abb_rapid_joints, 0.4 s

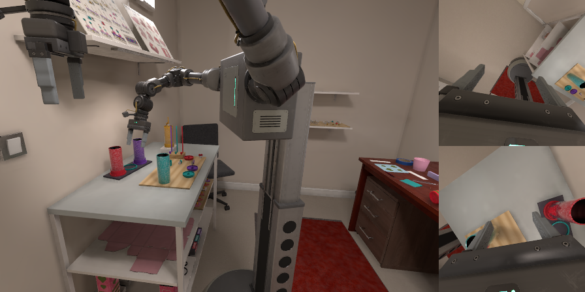R joints 97 56 -111 107 -53 0 87, 534 -324 1065, 21 28 -93, 80 -60 0, 84. L joints 139 28 -133 87 -78 43 138, 547 320 1348, 0 0 -100, 0 -100 0, 110. Torso joints 897. Base. Camera 347 811 1380, -20 -94 -28, -98 21 2
T_ROB_R: MoveAbsJ [96.7,56.0,-111.5,107.2,-52.8,-0.1,86.8], vmax, fine, tool0;
T_ROB_R: g_MoveTo 83.6;
T_ROB_L: MoveAbsJ [139.0,27.7,-132.7,87.5,-77.8,42.6,138.0], vmax, fine, tool0;
T_ROB_L: g_MoveTo 110.0;
Set_torso [897.0];
Set_base [0.0,0.0,0.0];

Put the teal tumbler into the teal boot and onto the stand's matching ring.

T_ROB_R: MoveAbsJ [92.9,61.2,-111.4,125.2,-52.5,-8.8,86.0], vmax, fine, tool0;
T_ROB_L: MoveAbsJ [138.5,28.2,-132.4,88.3,-77.2,41.7,138.8], vmax, fine, tool0;
Set_torso [903.6];
